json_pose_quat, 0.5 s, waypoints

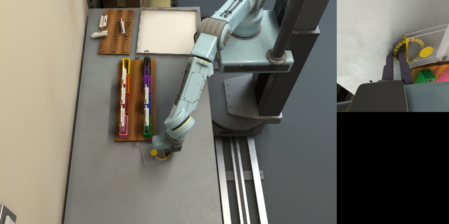R 409 612 18, 13 2 -99, 97 19 13, 13. Base. Camera 440 1237 1281, -2 -53 -85, -100 3 0
{"arm": {"position": [0.409, 0.612, 0.018], "rotation": [0.043, 0.634, 0.771, 0.050], "gripper": 0.013}, "base": [0.000, 0.000, 0.000]}

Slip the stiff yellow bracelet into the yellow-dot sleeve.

{"arm": {"position": [0.403, 0.611, 0.024], "rotation": [0.125, 0.633, 0.749, 0.147], "gripper": 0.044}}
